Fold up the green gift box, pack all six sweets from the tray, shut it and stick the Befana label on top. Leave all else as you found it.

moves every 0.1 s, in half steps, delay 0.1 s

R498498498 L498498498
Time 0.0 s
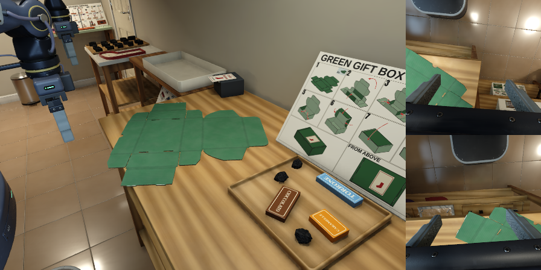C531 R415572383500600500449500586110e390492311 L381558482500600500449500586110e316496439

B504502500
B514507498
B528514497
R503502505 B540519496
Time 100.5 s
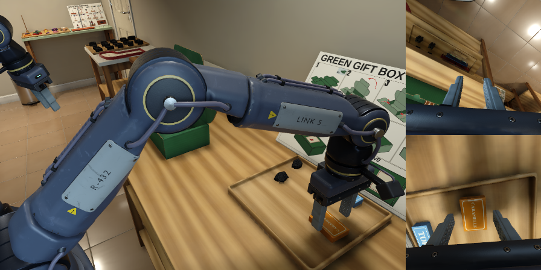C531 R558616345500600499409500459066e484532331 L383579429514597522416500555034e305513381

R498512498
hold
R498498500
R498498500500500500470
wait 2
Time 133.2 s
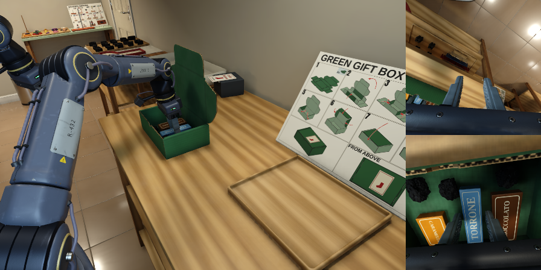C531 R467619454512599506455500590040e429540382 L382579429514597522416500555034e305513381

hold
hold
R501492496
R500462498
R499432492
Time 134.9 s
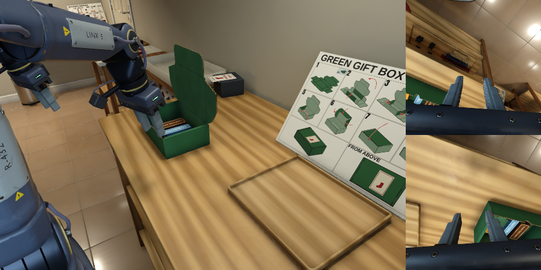C531 R462582389514597520419499558040e444508301 L382579429514597522416500555034e305513381

R496470416501488496500e613566396
R500482451e549538450
hold
hold
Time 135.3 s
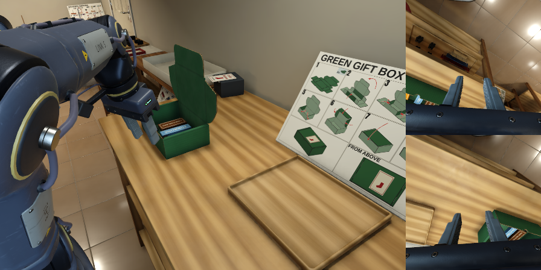C531 R462578378514597522416500554040e459517287 L382578429514597522416500555034e305513381

hold
hold
hold
R500498498
R501498496
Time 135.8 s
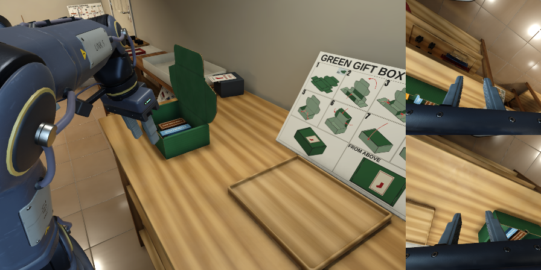C531 R462578378514597521416500554040e459517287 L382578429514597522416500555034e305513381

hold
hold
hold
B501501499
B504508491
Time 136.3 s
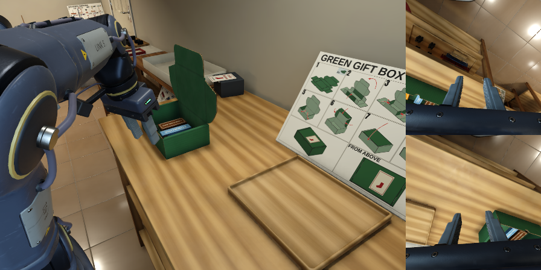C531 R462578377514597521416500554040e459517287 L382578429514597522416500555034e305513381

B509519477
B515530463
B520540451
B525548442
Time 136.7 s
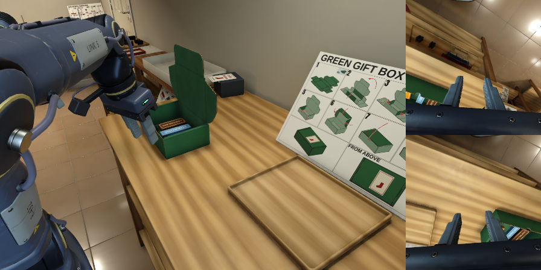C531 R461578378515597521419500559040e453517289 L385578435516597521420500560034e304513392

B528553435
B531557430
B531557429
B529554433
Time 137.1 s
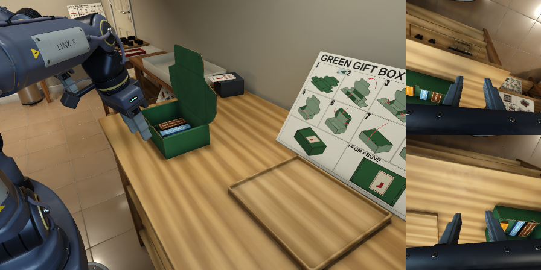C531 R457578384519597517434500575040e427517299 L394578456520597517434500575034e308513436

B526549439
B522542448
B517534459
B511523472
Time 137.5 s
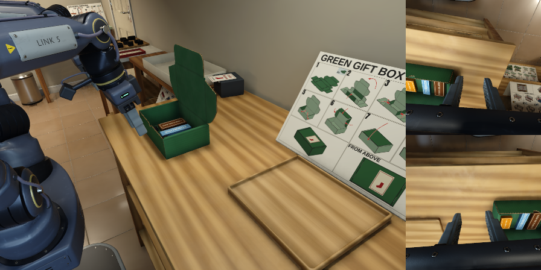C531 R455578389522597513448500585040e412517310 L406579471522597513448500586034e316513463

B505510488
hold
hold
hold
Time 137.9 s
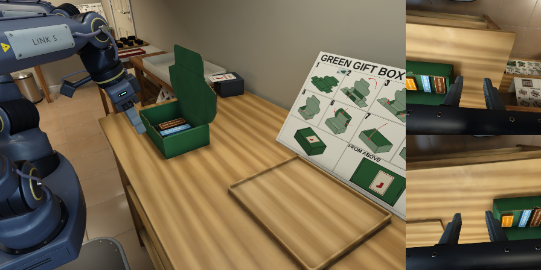C531 R455578390522597512451500587040e410517311 L408578473523597513451500587034e317513467

hold
R506478548497482493467 L541490519499524496503
R514456596494464487500 L581482538497548491500
R516446618491452480500 L587482547496558489500
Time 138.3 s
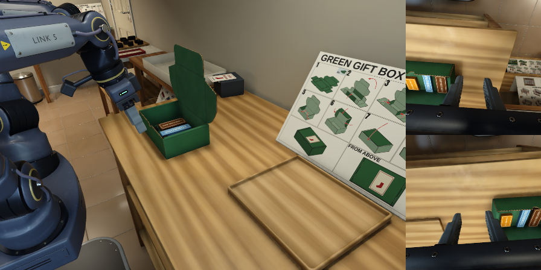C531 R456575397524596513443503582040e407511323 L414577475526596509462502592034e324511465

R515448614492446478500 L574482541496560489500
R516450610492442476500 L567480538498562487500
R517452604492440476500 L561480537498562487500
R513454600490440476500 L556480538496562487500
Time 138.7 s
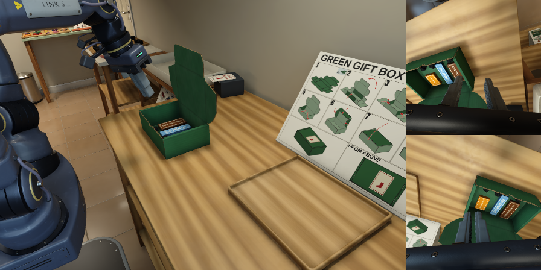C531 R459566418532593517420517558005e401506341 L428574483533594495499506600037e335508463

R514454598490440476500 L552480537496562487500
R514454598492440476500 L550482539496562487500
R513452600492440476500 L550480539498562487500
R515452604492442476500 L552480541498560489500
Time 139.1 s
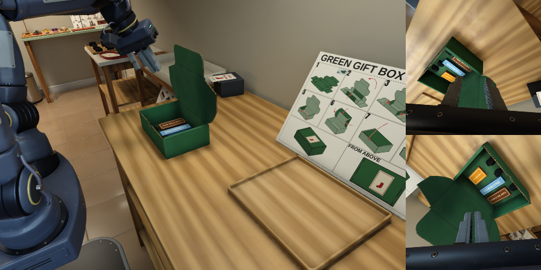C531 R463556440538589526408535517005e400505358 L440570492534591476544507590037e353510466

R514450608492444478500 L558480540498560489500
R515452604493452481500 L566486528496556489500
R512458593494462485500 L571492512497548491500
R508464574496472487500 L559496502497536493500
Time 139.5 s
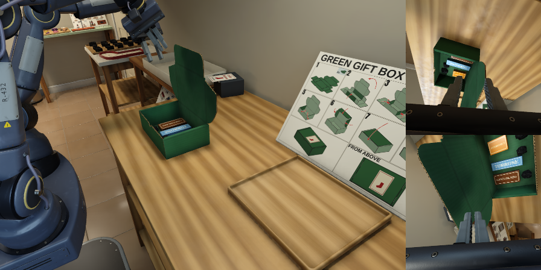C531 R466546463539585535415548478005e405509374 L453566500527588461578504563037e375520476

R504482535 L529500497499518496500
L505498495
R495496495502500500500
hold
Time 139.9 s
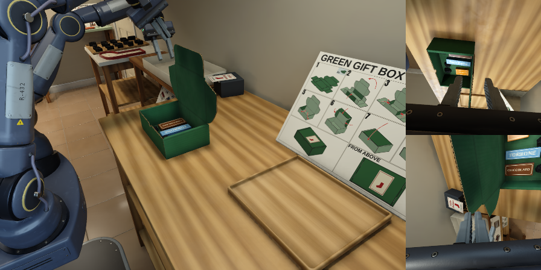C531 R467542473539584538421552467005e408512383 L461566501523586455587502548037e386530480

hold
R501498496
R501498496 L500498498
R501498496
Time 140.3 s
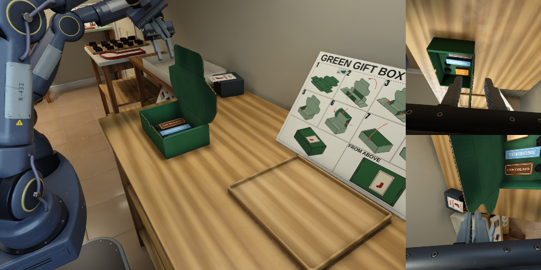C531 R467542473539584538421552467005e408512383 L461566501523586455587502549037e386530480

hold
hold
R517498507 L505520485500500500493
R536500516 L511540471
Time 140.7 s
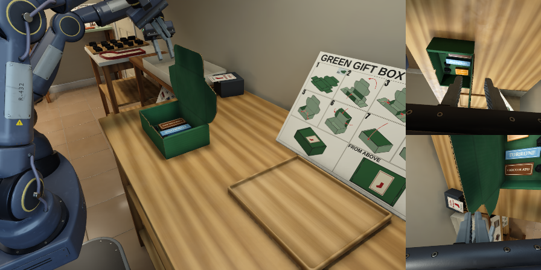C531 R468542473539584538421552467005e409513384 L461566501523586455587502549037e386529480

R545504520 L514550466502502498500
R544504518 L509544471
R536510514502500498500 L503524480500500498470
R528520513
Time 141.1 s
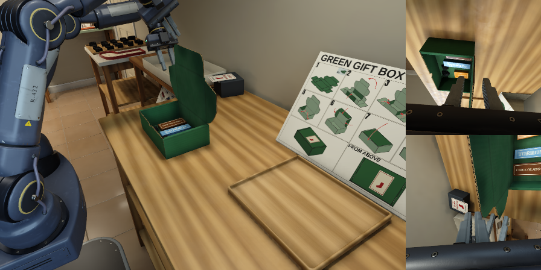C531 R477543477539584538421552467005e415519392 L464576495523587456588501548023e384527477

R521532510
R515538507 L500498498
R508526501
R497508495
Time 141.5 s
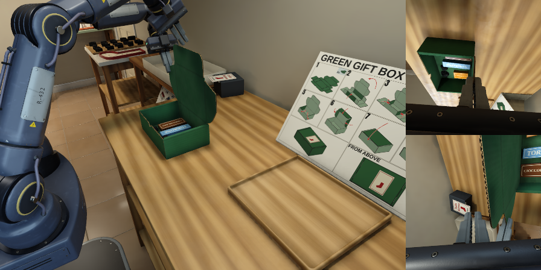C531 R481550480539583539421552467005e417520393 L464577494524586456588501548002e384527477

R476500486e478484486
R456504474e463472469
R447512468e460468459
R445522466
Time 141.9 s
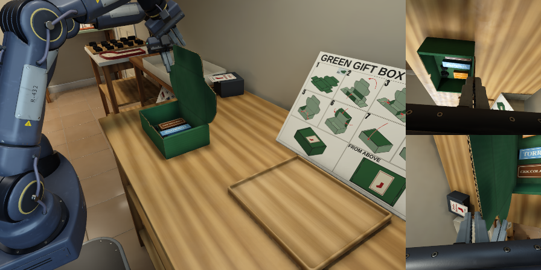C531 R476551476540583539422553467004e410514386 L464577494524586456588500548002e384527477

R451538469
R456552474
R469566480
R482572489
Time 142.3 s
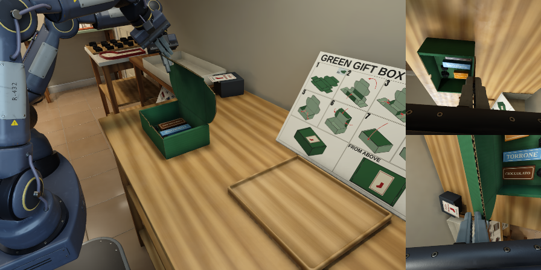C531 R466559471540583540422553468004e405510379 L464577494524586456588500547002e384527477

R491572494
R498566498
R510556504
R515546507
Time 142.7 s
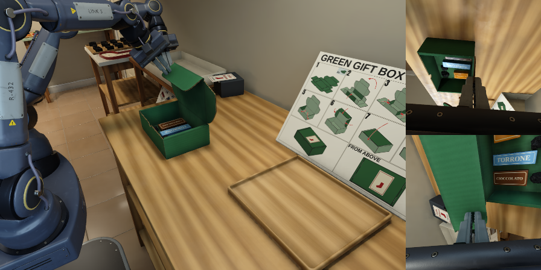C531 R465572471540583540422553467006e405511380 L464577494524586456588500548002e384527477

R511532504 L498498498
R502510498
R486482489
R472456477500500502531
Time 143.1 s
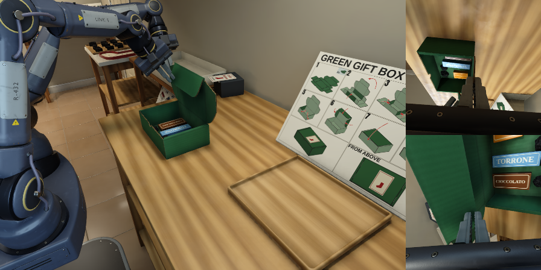C531 R466576471540583539422553467005e405511381 L464577494524586456588500548002e384527477

R469432456500498510500
R479424433501494520500
R501432421502492525500e522486429
R522450417502492525500
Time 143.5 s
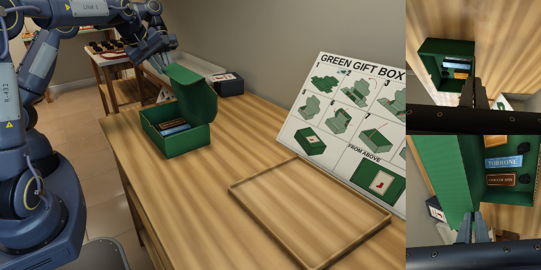C531 R461563461531586541418545465019e406507367 L464577494524586456588501548002e384527477

R545470414500492524500
R562484411500492526500
R568490414502492525500
R570490413502494525500
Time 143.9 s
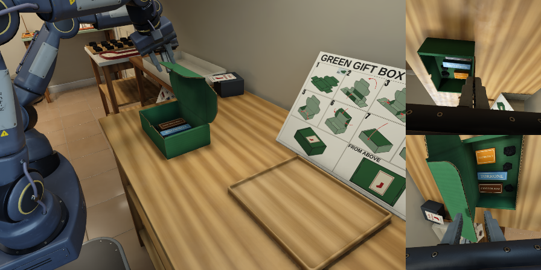C531 R472558443512590542413530461036e415508358 L464577494524586456588501548002e384527477

R569492417502494525500
R570498423502492525500
R578512434502492525500
R581528451500492522500
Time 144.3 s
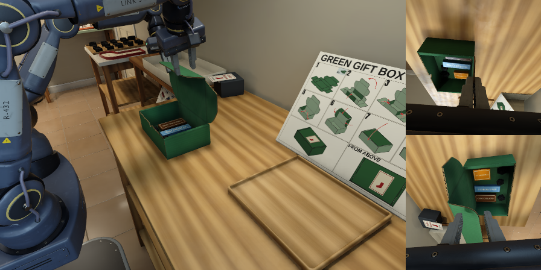C531 R487557426493590544411515456036e427513359 L464577494524586456588501548002e384527477

R587542466500492524500
R583546478502494523500
R551532488502496514500
R517512495
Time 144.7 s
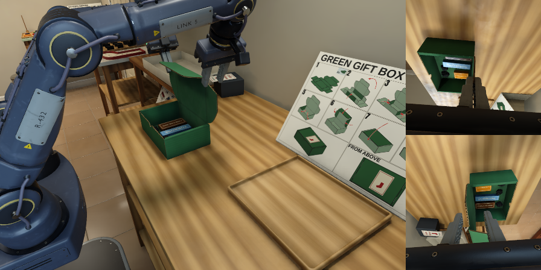C531 R505565420476587544412500452036e447527366 L464577494524586456588501548002e384527477

hold
hold
hold
hold
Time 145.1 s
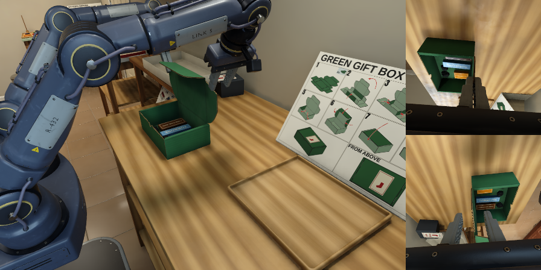C531 R505566420475586544413500451036e447527366 L464577494524586456588501548002e384526477

R496500499 L498498500
R496500501
hold
hold
hold
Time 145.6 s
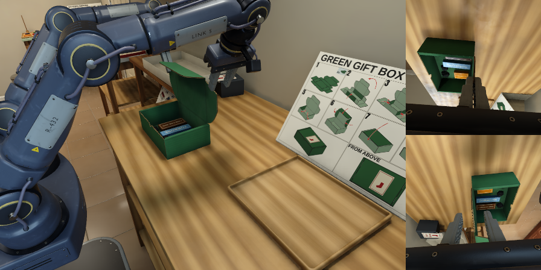C531 R505566420475586544413500451036e447527367 L464577494524586456588501548002e384527477

R492520509500500498494
R486540520e490492512
R485548526500498500500
R487546526500498500500
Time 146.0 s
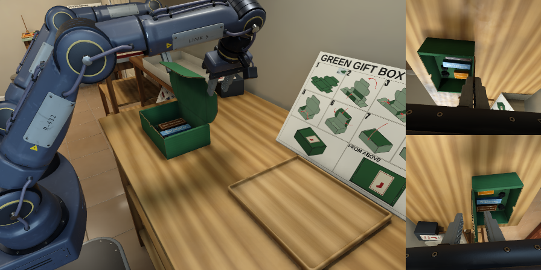C531 R503573424475586544413500451030e445526368 L464577494524586456588501548002e384527477

R491528515500498498470 L498496500
hold
R498498498
hold
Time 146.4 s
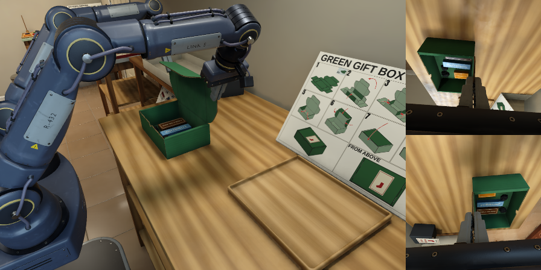C531 R502577426475587544413501450002e444526369 L464577494524586456588500548002e384527477

hold
hold
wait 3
Le509502493
hold
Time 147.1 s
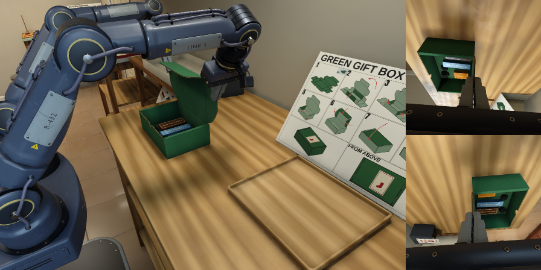C531 R502577426475587543413500450002e445526369 L464577494524586456588500548002e384526477

Le517502485
Le522504479
Le522504479
Le519504483
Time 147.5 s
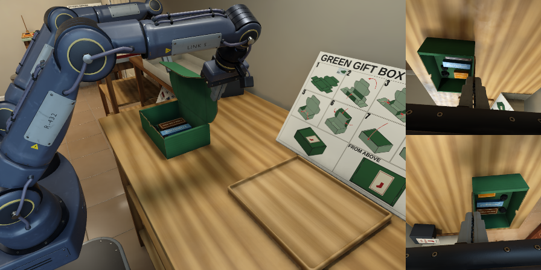C531 R502577426475587543413500450002e445526369 L464576494524586456588500548002e387526473

hold
R498498500500500500500e497502516
Re494502523
R492498499500512500500 L492500497500488500500
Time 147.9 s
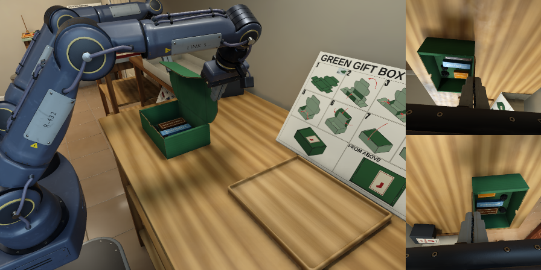C531 R502577426475586544413500450002e444526371 L464576494524586456588500548002e388526471

R483498493500538498500 L482500489502462500500
R473498489500558498500 L475498479502440500500
R469500491500564500500 L476498476502434502500e433446442
R470498497500564500500 L482498477500436502500e441458443
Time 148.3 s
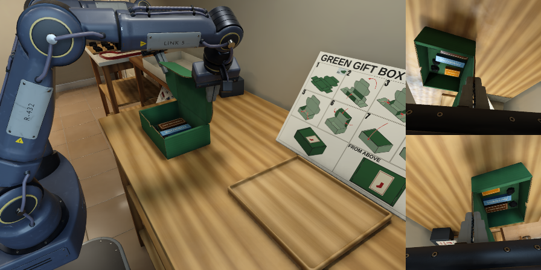C531 R499577424489586549402500478002e435518367 L460577492537586465569500573002e379518466

R471498501500564500500 L484498475500436502500
R471498503500564500500 L487498471502434502500
R471500505500564500500 L491498470502436502500
R470500509500566500500 L493498470500436502500
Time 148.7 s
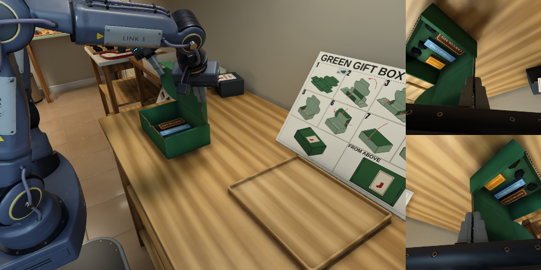C531 R492577425516586548405500532002e416508359 L457576486549586490521500598002e363508452

R473500514500562500500e440486516 L497498471500436502500e488490429
R475500516500562500500e439490536 L501498470500436502500e505496414
R477500518500564500500e436496554 L503498468500436502500e521504404
R480500521500564500500e435504572 L507498471498436502500e534516398
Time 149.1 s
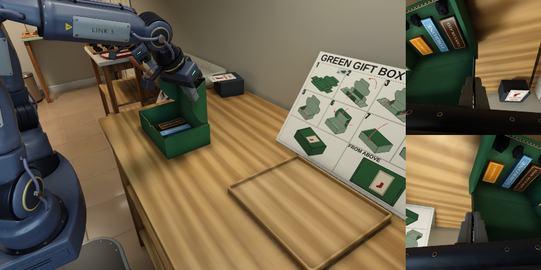C531 R487577428536586535430500572002e403506365 L457576480549586514474500596002e363507434

R482500523500564500500 L511500473498438502500
R481504517505552495500 L504504474503448494500
R476514500514526480500 L486512475510474479500
R468522484520508467500 L472520477518494467500
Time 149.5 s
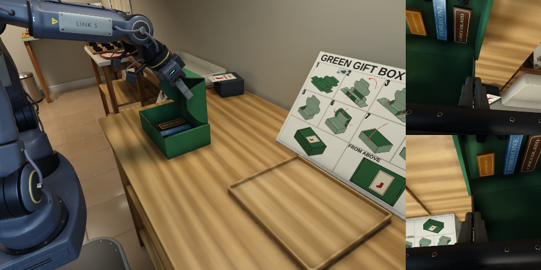C531 R484577431549584523459499591002e392508377 L459577476544584531442500582002e368511418

R465528482521502463500 L465526478521500463500
R469532482521500461500 L469528482521502461500
R472532483521496463500 L470530485521504463500
R476532484518496465500 L474530487520504467500
